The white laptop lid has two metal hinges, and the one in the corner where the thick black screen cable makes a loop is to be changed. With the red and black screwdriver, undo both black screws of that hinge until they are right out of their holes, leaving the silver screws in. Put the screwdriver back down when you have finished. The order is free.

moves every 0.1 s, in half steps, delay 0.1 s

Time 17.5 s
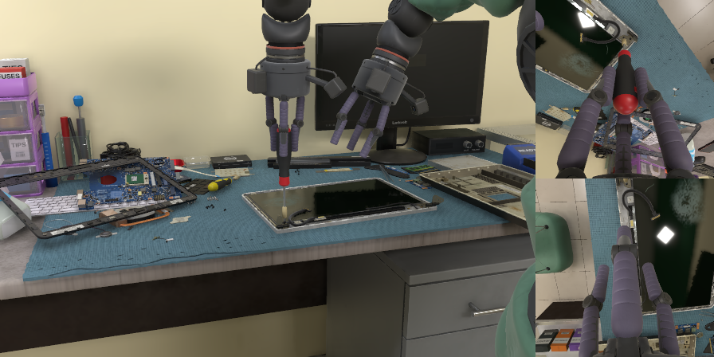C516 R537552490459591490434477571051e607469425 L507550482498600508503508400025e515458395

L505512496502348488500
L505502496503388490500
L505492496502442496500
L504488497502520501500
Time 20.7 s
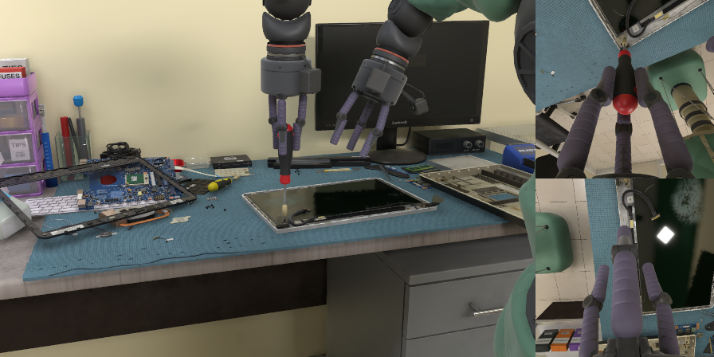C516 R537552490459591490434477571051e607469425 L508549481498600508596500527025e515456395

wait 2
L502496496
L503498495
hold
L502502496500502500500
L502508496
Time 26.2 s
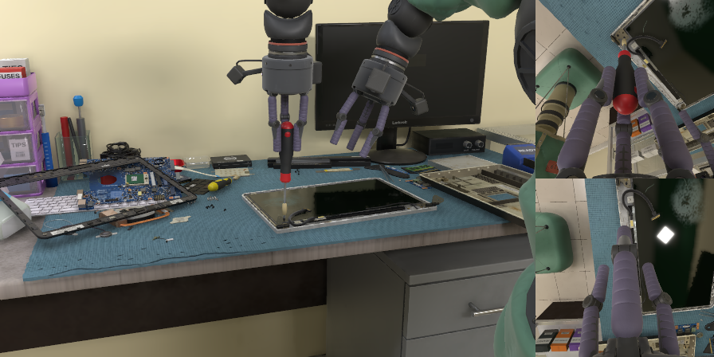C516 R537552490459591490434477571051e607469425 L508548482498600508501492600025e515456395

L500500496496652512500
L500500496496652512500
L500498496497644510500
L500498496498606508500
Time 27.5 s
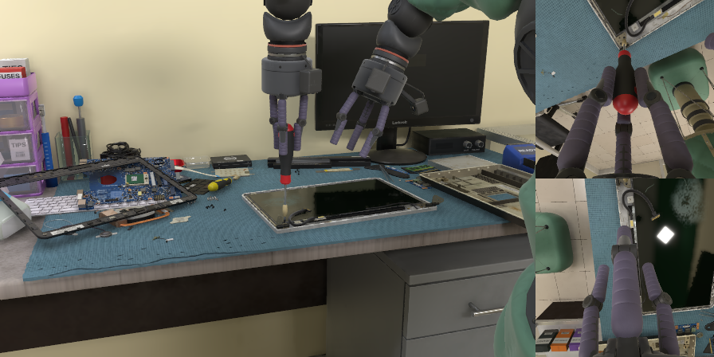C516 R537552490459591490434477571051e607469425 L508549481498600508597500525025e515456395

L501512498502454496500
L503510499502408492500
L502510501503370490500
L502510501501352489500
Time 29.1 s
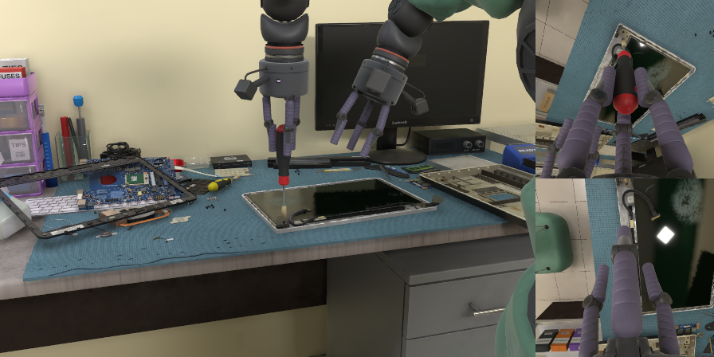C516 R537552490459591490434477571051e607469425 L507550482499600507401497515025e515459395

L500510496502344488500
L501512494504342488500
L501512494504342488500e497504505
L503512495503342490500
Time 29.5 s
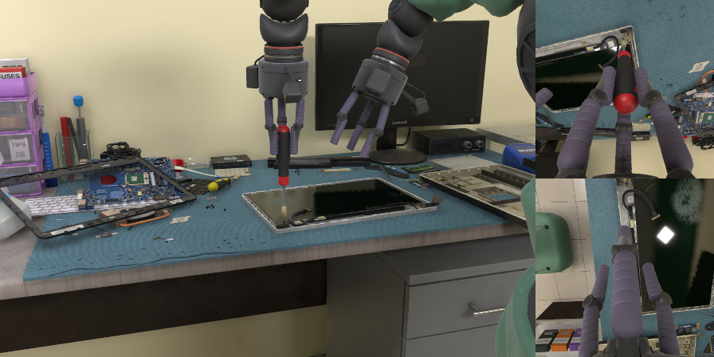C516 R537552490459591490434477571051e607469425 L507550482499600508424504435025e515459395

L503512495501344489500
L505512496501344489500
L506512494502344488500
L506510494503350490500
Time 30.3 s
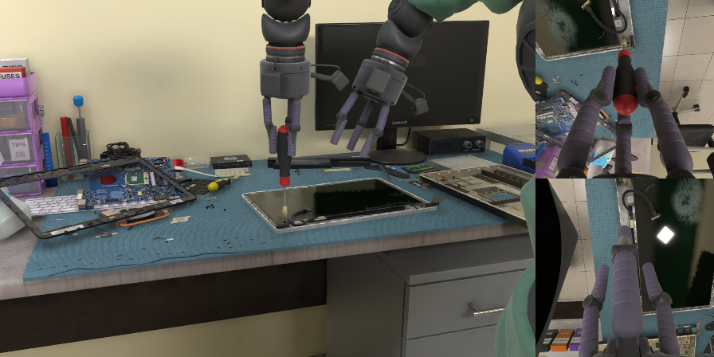C516 R537552490459591490434477571051e607469425 L507550481498600508560507421025e515458394

L499486497499626511500
L498490499499646511500
L499494502498652512500
L499496502496654512500
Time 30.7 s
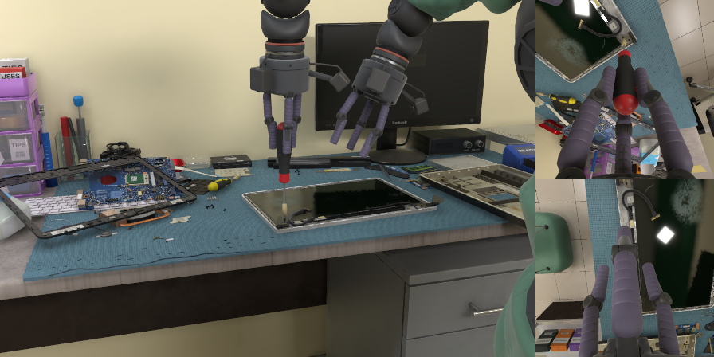C516 R537552490459591490434477571051e607469425 L507548481498600508510508401025e515457394

L502496501498654512500
L502496501498656512500
L502496501498656512500
L502496501498656512500
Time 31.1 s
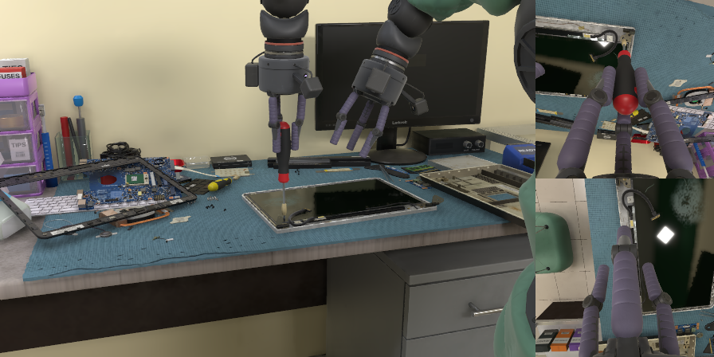C516 R537552490459591490434477571051e607469425 L507548482498600508431504427025e515457394

L504496500498656512500
L504496500498656512500
L504494500498654512500
L504496500498654512500
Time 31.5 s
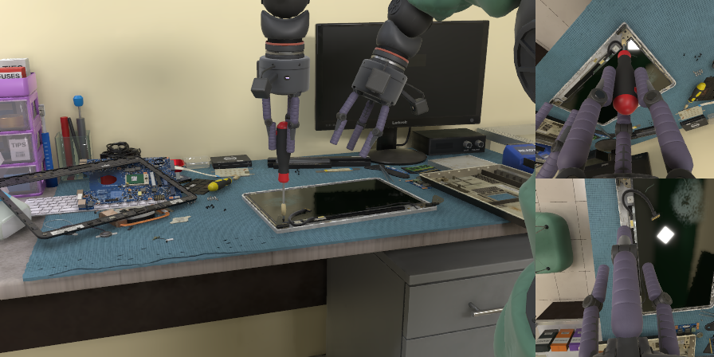C516 R537552490459591490434477571051e607469425 L507548482498600508400498505025e515457395

L505496498498654512500
L505496498498656512500
L505496496498656512500
L505496496498656512500
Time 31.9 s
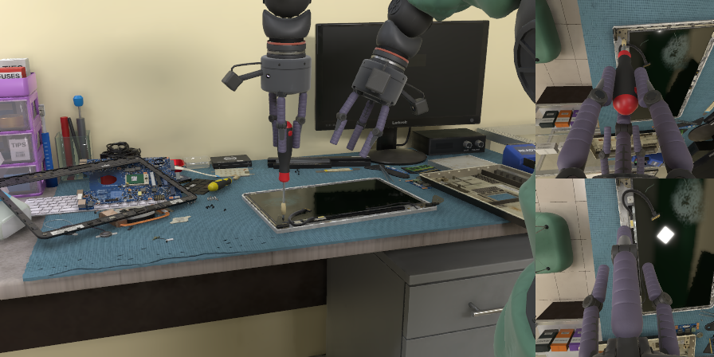C516 R537552490459591490434477571051e607469425 L508548482498600508438493578025e515456395

L505498496496656512500
L503498495496656512500
L503500495496656512500
L501498494499656511500
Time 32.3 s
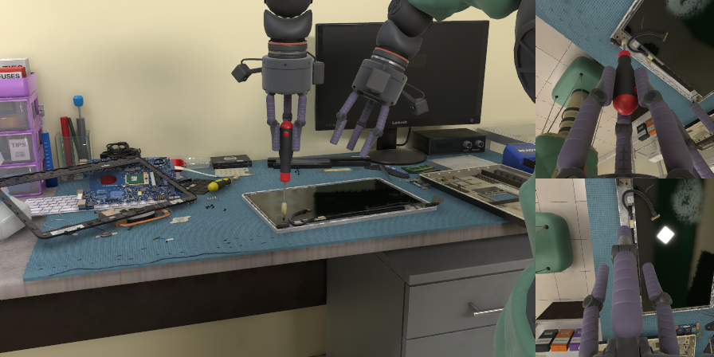C516 R537552490459591490434477571051e607469425 L508549482498600507520493598025e515456395

L501498494499656511500
L501498494499648511500
L500498496498608508500
hold
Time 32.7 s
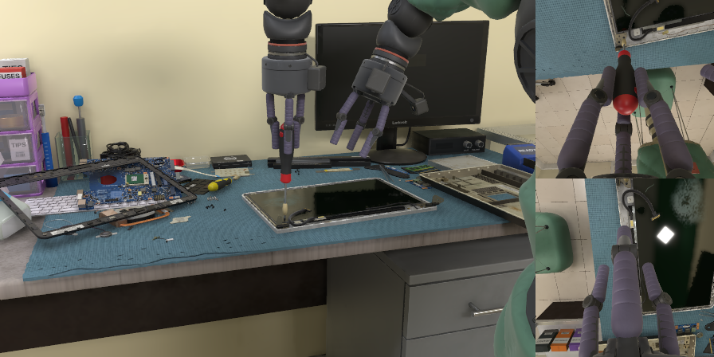C516 R537552490459591490434477571051e607469425 L508549481499600508587497550025e515455395

L501496498
hold
L501496498502502501500
hold
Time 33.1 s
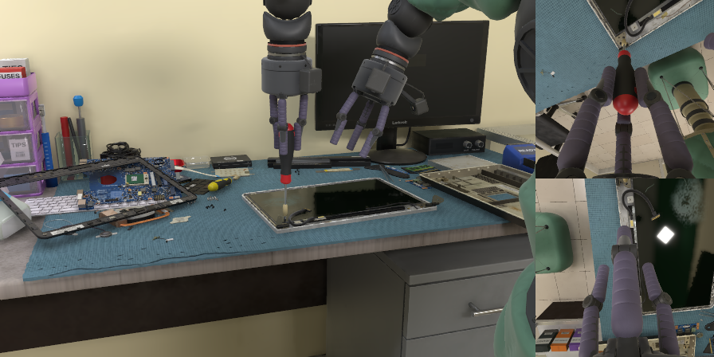C516 R537552490459591490434477571051e607469425 L508549481499600507597500525025e515455395

hold
hold
L502498496
L504502497
L504508497
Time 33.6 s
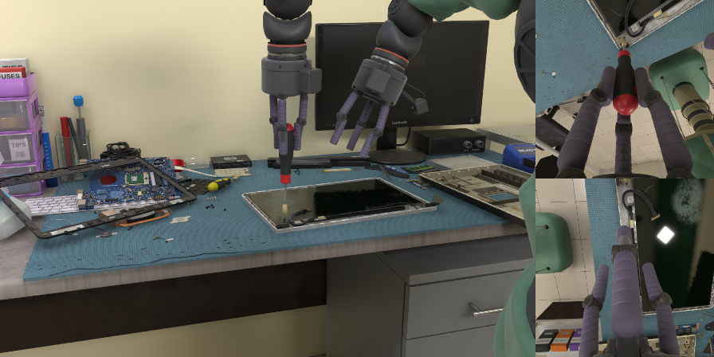C516 R537552490459591490434477571051e607469425 L508549481498600508597500525025e515455395

L501514498500494500500
L501512498499456497500
L502510501501410494500
L502510501502376492500
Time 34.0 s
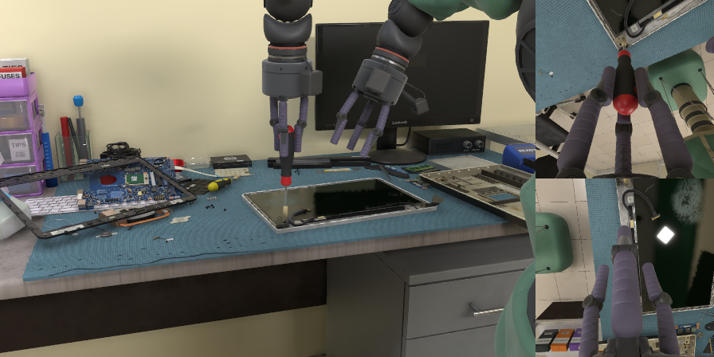C516 R537552490459591490434477571051e607469425 L508550481499600508595499530025e515456395

L502510501503358490500
L500510500503352490500
L500510500503350490500
L498510499501350489500
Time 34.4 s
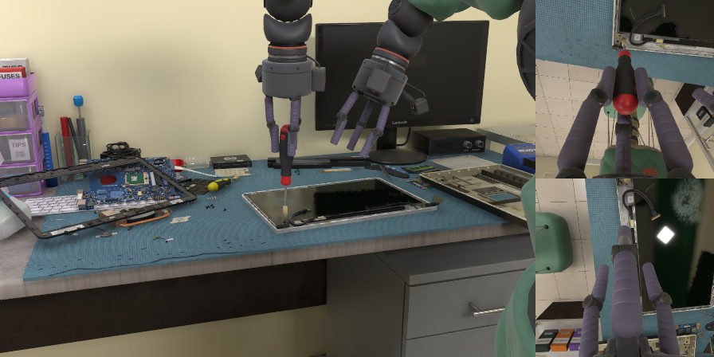C516 R537552490459591490434477571051e607469425 L508550482499600508552494585025e515457395

L498510499501350489500
L498510499501350489500
L498510499503350490500
L497510496503350490500
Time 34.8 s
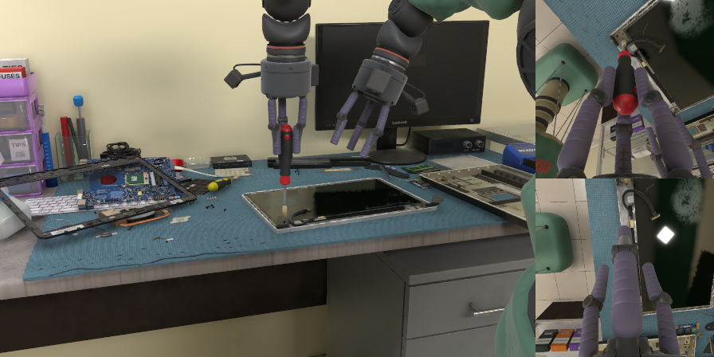C516 R537552490459591490434477571051e607469425 L508550482499600508473492596025e515458396

L497510496503350490500
L497510496503348490500
L498510495501348489500
L498510495501348489500
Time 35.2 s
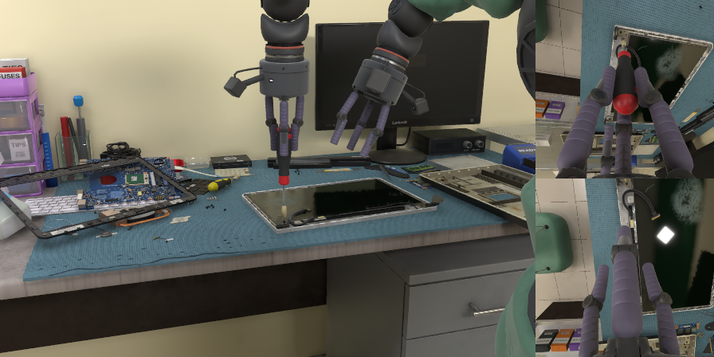C516 R537552490459591490434477571051e607469425 L507550482499600508411495545025e515458395

L499510493503350490500
L499510493503350490500
L501510494503350490500
L501510494501350489500
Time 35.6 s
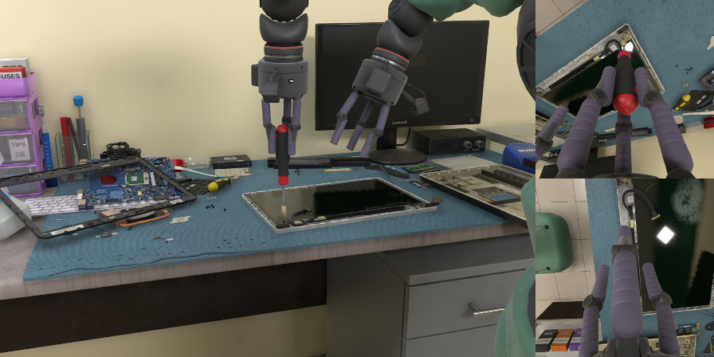C516 R537552490459591490434477571051e607469425 L507550482499600508406501465025e515458395

L501510494501350489500
L504510493501348489500
L504510493503348490500
L506510494503348490500
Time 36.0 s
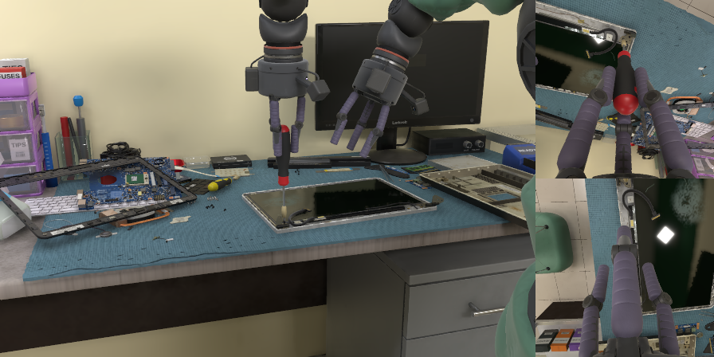C516 R537552490459591490434477571051e607469425 L507550481499600508462507408025e515459394

L506510494503358490500
L505500496501396494500
L503490495499448497500
L502486496499520502500
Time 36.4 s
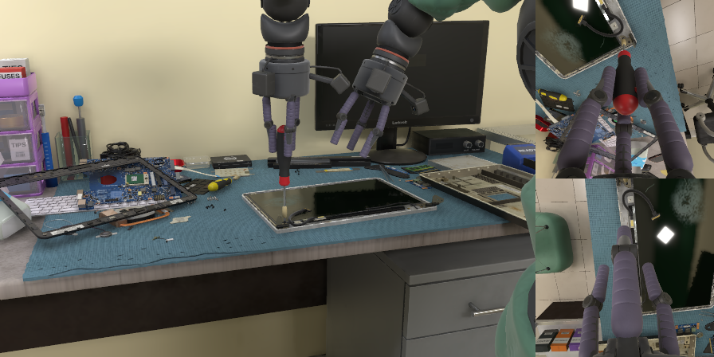C516 R537552490459591490434477571051e607469425 L507550481498600508537508407025e515458394

L499484497499580506500
L499486497497620510500
L500490500499638511500
L500496500498646512500
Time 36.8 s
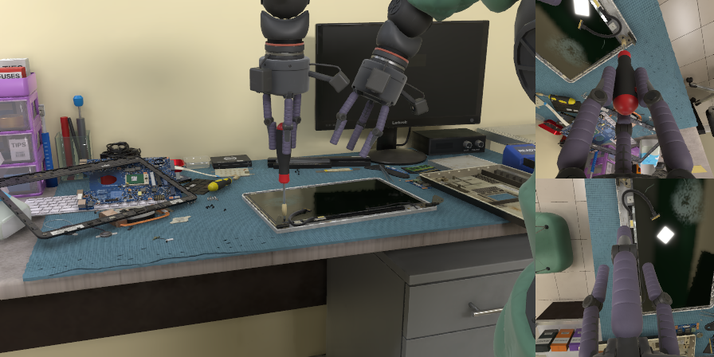C516 R537552490459591490434477571051e607469425 L507548481498600508511508401025e515457393

L499496502498648512500
L499496502498648512500
L502496501496648512500
L504496502496650512500
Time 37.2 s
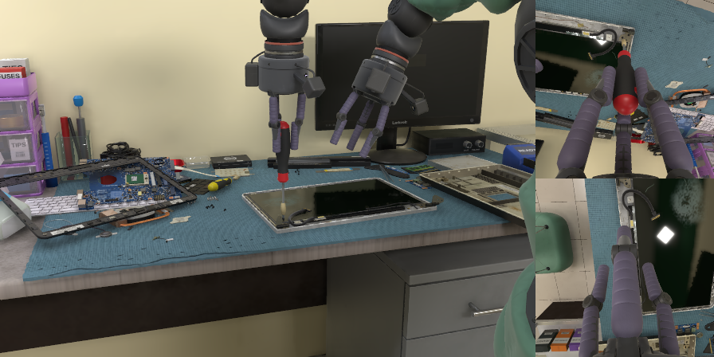C516 R537552490459591490434477571051e607469425 L507548481498600508436505424025e515457394

L504496502499650511500
L504496502499650511500
L504496500499648511500
L504496500498648512500
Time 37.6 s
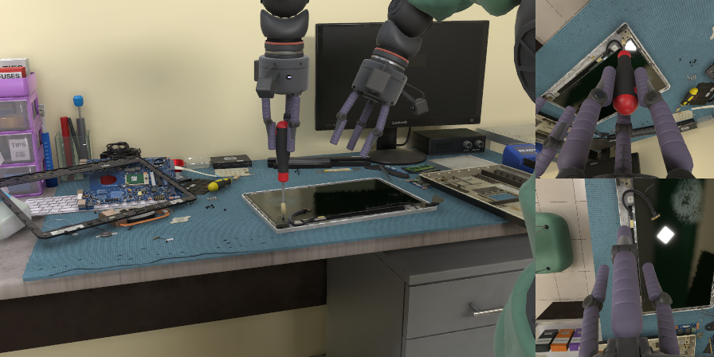C516 R537552490459591490434477571051e607469425 L507548482498600508400499495025e515457394

L505496498498648512500
L505496498498650512500
L505496498498650512500
L504496497498650512500
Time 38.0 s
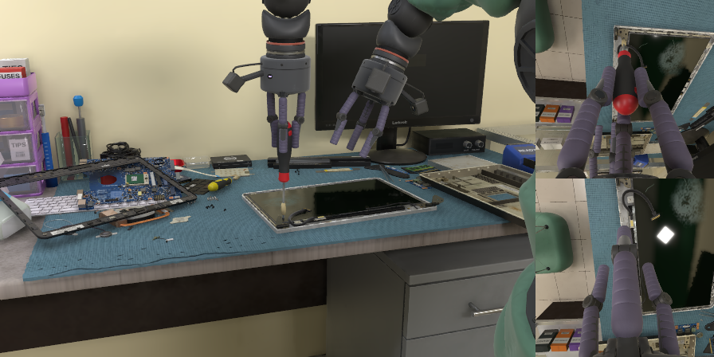C516 R537552490459591490434477571051e607469425 L507548482498600508429493570025e515457395

L505496496498650512500
L505498496497648510500
L505498496497648510500
L503498495497648510500
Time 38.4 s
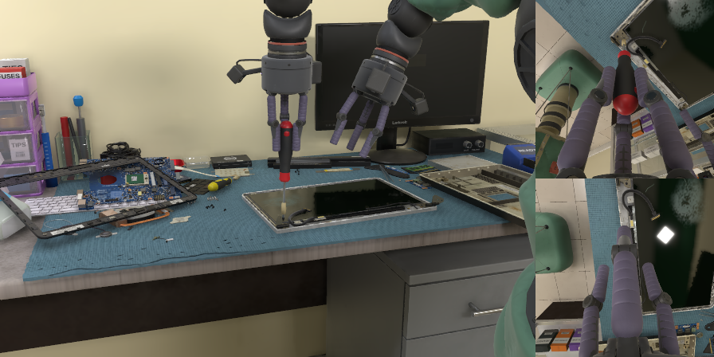C516 R537552490459591490434477571051e607469425 L508548482498600508504492600025e515456395

L504498493498650512500
L502498492498650512500
L501498494499642511500
L500498496498604508500
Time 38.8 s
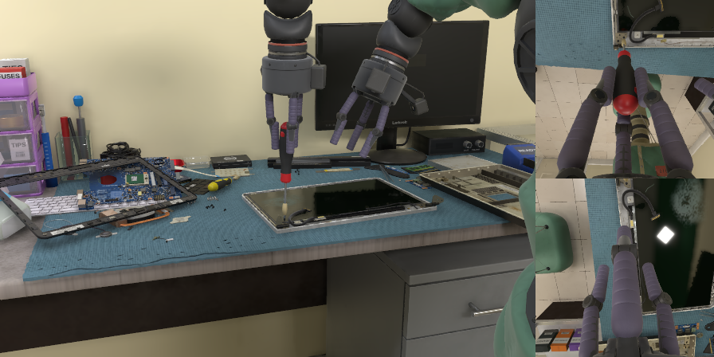C516 R537552490459591490434477571051e607469425 L508549481498600508576496565025e515456395

hold
hold
hold
hold
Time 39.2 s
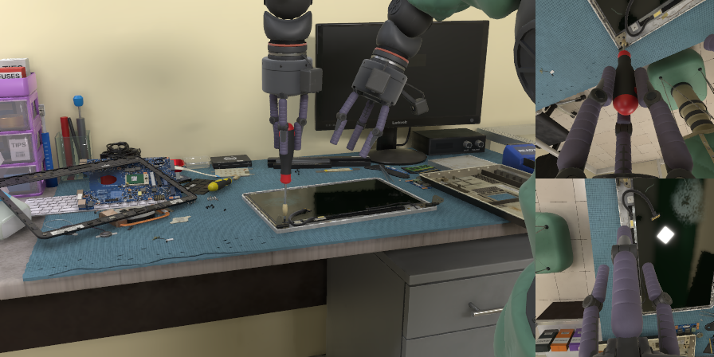C516 R537552490459591490434477571051e607469425 L508549481498600507597500526025e515456395

L501496498500502500500
hold
hold
hold
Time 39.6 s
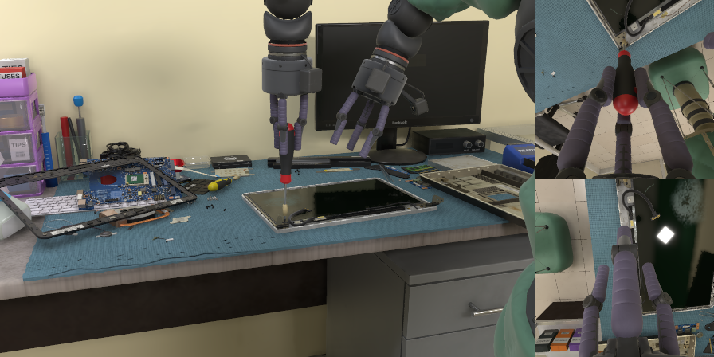C516 R537552490459591490434477571051e607469425 L508549481498600507597500525025e515456395

L503496499
L503498499
L503500499
L503502499
L503508499
L501512498502492501500
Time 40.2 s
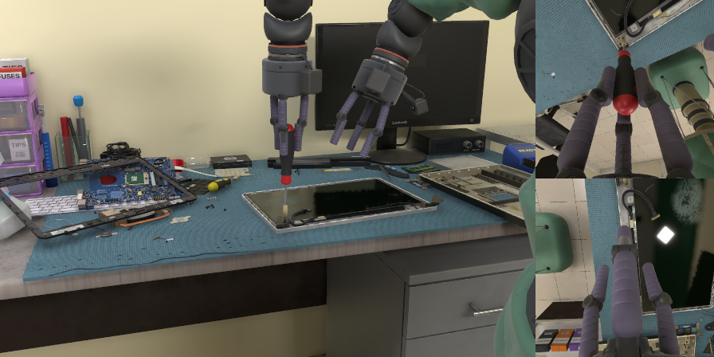C516 R537552490459591490434477571051e607469425 L508550481498600507597500525025e515456395

L500510500502454496500
L502510501503410495500
L501510503503374490500
L501510503503358490500
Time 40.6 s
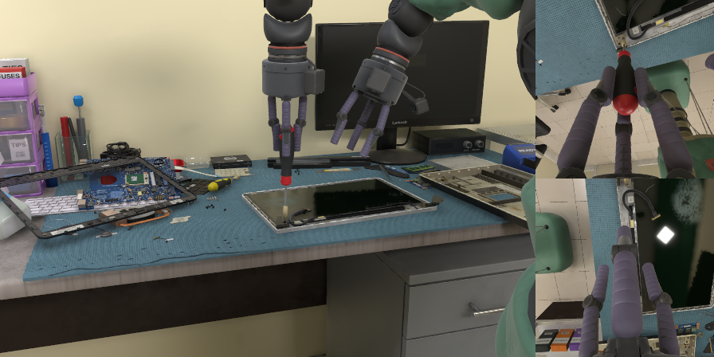C516 R537552490459591490434477571051e607469425 L508550482498600507586498550025e515457395

L499510502503352490500
L498510499503350490500
L498510499504348488500
L496510498504348488500
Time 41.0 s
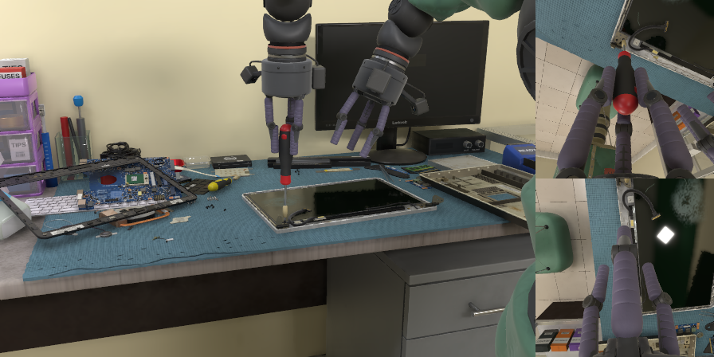C516 R537552490459591490434477571051e607469425 L508550482498600507523493597025e515458396

L496510498503348490500
L496510498503348490500
L497510496503348490500
L498510495503348490500
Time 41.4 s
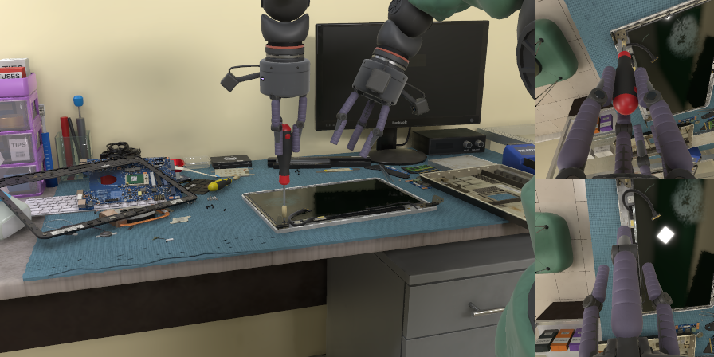C516 R537552490459591490434477571051e607469425 L507550483499600508444493582025e515459396

L498510495503348490500
L498510495503348490500
L498510495501348489500
L499510493503348490500
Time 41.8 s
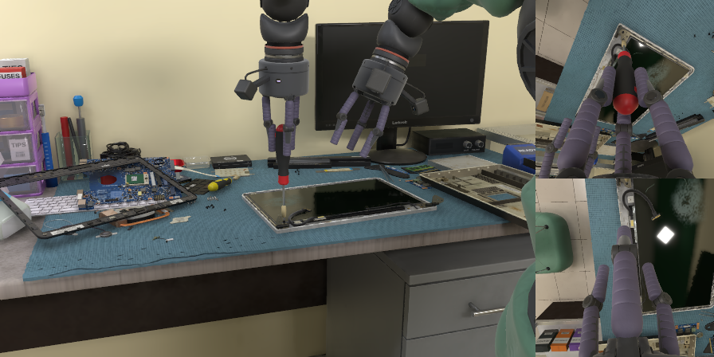C516 R537552490459591490434477571051e607469425 L507550482499600508401498514025e515459395

L501510494503348490500
L502510492503348490500
L504510493503348490500
L504510493501348489500
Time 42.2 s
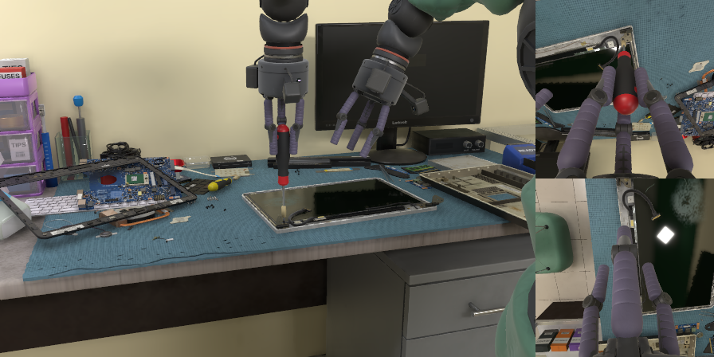C516 R537552490459591490434477571051e607469425 L507550482499600508423504436025e515459395

L503510495501348489500
L505510496501356489500
L503500495502394492500
L503490495501446498500
